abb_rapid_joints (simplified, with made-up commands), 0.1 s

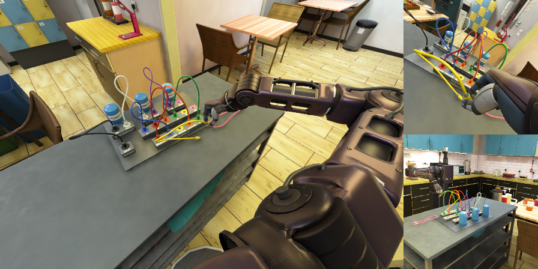R joints 32 90 -38 123 72 -49 46, 430 -304 179, 1 23 -97, 100 -3 0, 3, tips 13 29 104, 13 50 105, 6 38 52, -8 36 47, -18 35 43. Torso joints 724. Base. Head -36 49. Camera 113 -49 583, 54 -38 -75, -58 -81 0
MoveAbsJ [32.1,89.8,-37.6,123.1,71.9,-48.9,45.8], v10, fine, tool0;
g_MoveTo 2.9;
Set_thumb [13.0,28.5,104.2];
Set_index [13.1,49.9,105.4];
Set_middle [5.8,38.1,52.3];
Set_ring [-8.4,36.0,47.1];
Set_little [-18.4,35.2,42.6];
Set_torso [724.4];
Set_base [0.0,0.0,0.0];
Set_head [-35.6,48.8];

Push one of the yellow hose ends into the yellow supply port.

MoveAbsJ [31.3,94.8,-38.9,120.5,82.3,-39.5,45.1], v200, fine, tool0;
g_MoveTo 0.0;
Set_thumb [13.8,40.4,100.3];
Set_index [15.0,37.6,101.1];
Set_middle [5.7,38.1,52.2];
Set_ring [-8.5,36.1,46.9];
Set_little [-18.1,35.3,42.6];
Set_base [0.0,-0.1,0.0];
